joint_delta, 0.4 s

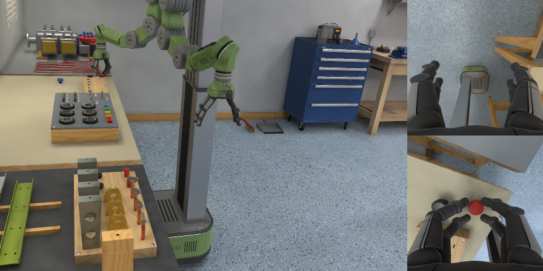R joints 57 1 45 50 140 119 -117, 331 -577 34, 0 0 -100, -94 -34 0, 20, tips 18 -18 145, 18 18 145, -18 18 145, -18 -17 145. L joints 100 -7 69 50 60 -148 139, 4 632 169, 0 0 -100, 100 -3 0, 126, tips 18 74 147, 18 -74 147, -18 -74 147, -18 74 147. Torso joints 822. Base. Camera 486 1888 647, -30 -88 -37, -95 29 9

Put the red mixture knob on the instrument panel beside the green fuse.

R500502488500509484508505t500497501i500503502m500504502r500496502 B500500500
